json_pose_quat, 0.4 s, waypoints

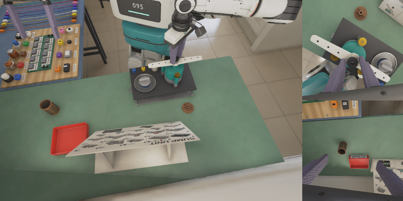R 418 -320 1124, 46 14 -88, -30 95 0, 128. L 263 216 1017, 0 0 -100, 93 -36 0, 35. Base. Camera 747 300 1572, -41 -18 -90, -35 94 -3
{"right": {"position": [0.418, -0.320, 1.124], "rotation": [0.245, -0.146, 0.958, 0.036], "gripper": 0.128}, "left": {"position": [0.263, 0.216, 1.017], "rotation": [0.001, 0.824, 0.566, 0.000], "gripper": 0.035}, "base": [0.000, 0.000, 0.000]}

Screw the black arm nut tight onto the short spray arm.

{"left": {"rotation": [0.001, 0.809, 0.587, 0.000], "gripper": 0.015}}
